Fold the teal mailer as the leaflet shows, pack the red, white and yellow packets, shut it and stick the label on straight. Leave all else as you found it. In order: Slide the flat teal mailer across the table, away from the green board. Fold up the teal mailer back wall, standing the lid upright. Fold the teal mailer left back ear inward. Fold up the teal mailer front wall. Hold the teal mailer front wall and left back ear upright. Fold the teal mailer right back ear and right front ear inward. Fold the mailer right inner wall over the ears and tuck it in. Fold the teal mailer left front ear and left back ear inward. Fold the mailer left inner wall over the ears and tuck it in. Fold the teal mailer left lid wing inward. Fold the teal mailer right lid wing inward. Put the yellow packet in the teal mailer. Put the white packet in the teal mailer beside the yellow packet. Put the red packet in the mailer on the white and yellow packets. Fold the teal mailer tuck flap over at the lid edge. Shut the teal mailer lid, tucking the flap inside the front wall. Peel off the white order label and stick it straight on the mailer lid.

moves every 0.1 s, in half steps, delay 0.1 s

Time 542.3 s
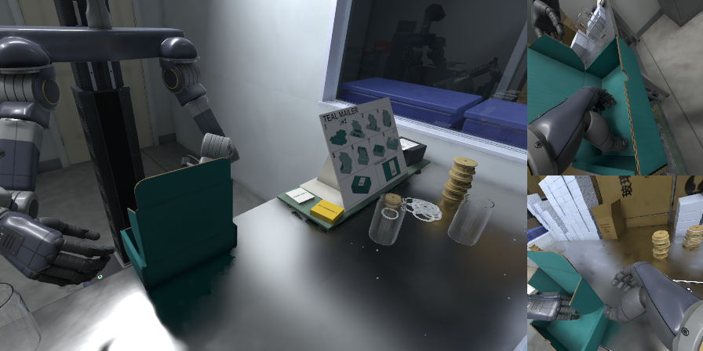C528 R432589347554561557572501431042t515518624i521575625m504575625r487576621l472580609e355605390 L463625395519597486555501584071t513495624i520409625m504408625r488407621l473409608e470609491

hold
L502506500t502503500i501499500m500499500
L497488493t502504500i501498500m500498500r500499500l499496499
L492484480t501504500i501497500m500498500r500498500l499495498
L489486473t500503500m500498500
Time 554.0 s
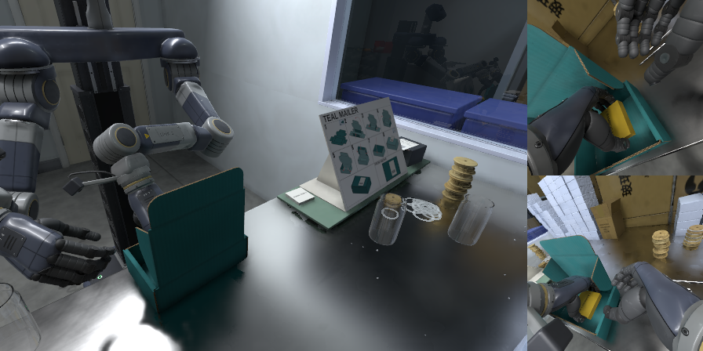C528 R432589347554561557572501431042t515518624i521575625m504575625r487576621l472578609e355605390 L451611366508599508430499572070t515497625i521413625m504412625r488411622l473416609e468576448

L507554497
L504544499
L504536499
L502522500
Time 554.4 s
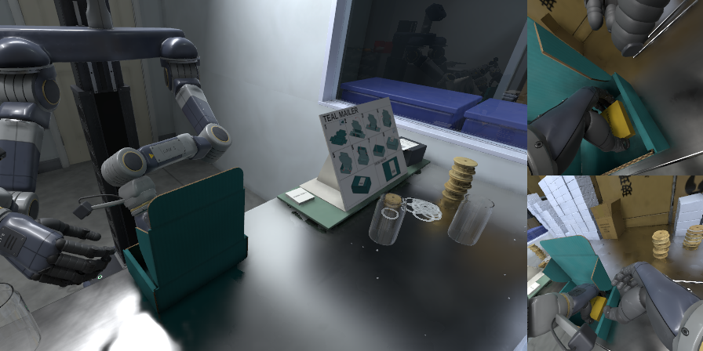C528 R432589347554561557572501431042t515518624i521575625m504575625r487576621l472578609e355605390 L452623365508599508430500572070t515497625i521413625m504412625r488411622l473416609e466582450

L500506502
hold
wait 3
L501498504t501490500
L503498505
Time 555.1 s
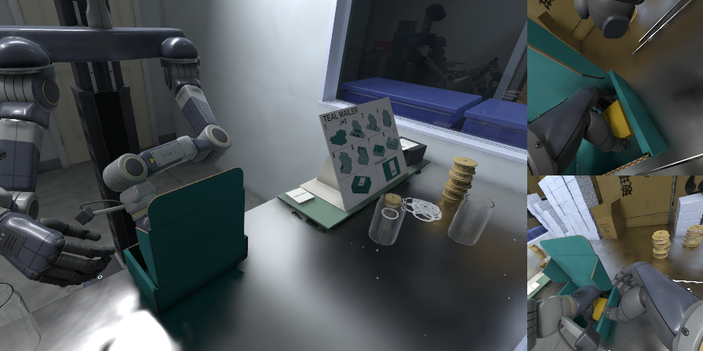C528 R432589347554561557572501431042t515518624i521575625m504575625r487576621l472578609e355605390 L452625365508599508430500572070t515497625i521413625m504412625r488411622l473416609e465583450

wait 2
Lt500491500
Lt500496500i500503500m500501500
Lt500501500i500499500m500499500r500499500
Lt500501500i500498500m500498500r500498500l500498500
Lt500502500i500497500m500497500r500497500l500497500
Lt500503500i500496500m500496500r500496500l500496500
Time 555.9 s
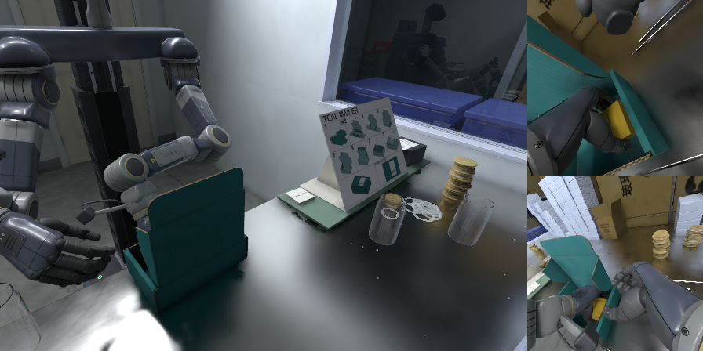C528 R432589347554561557572501431042t515518624i521575625m504575625r487576621l472578609e355605390 L453625365508599508430500572073t515498624i521411625m504410625r488410622l473415609e465583451

Lt500504500m500496500r500496500l501499500
Lt500501500l500499500
Lm500498500l500499500
hold
hold
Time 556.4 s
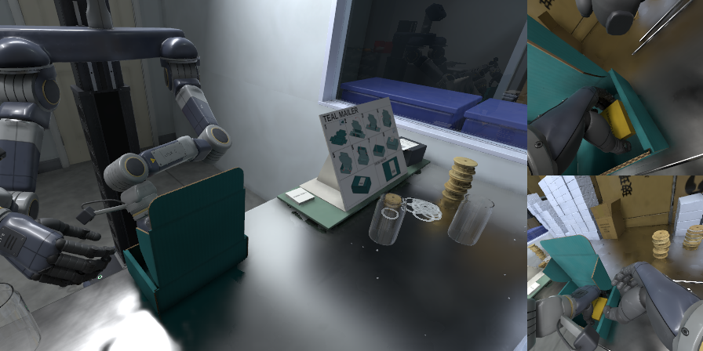C528 R432589347554561557572501431042t515518624i521575625m504575625r487576621l472578609e355605390 L453625365508599508430500572080t515501624i522407625m504406625r488406622l473411609e465583451

L497474505m500499500
L494438509498500500500
L494414511496500497500i500498500l499494498e511468486
L494408511496500497500m500501500e511462484
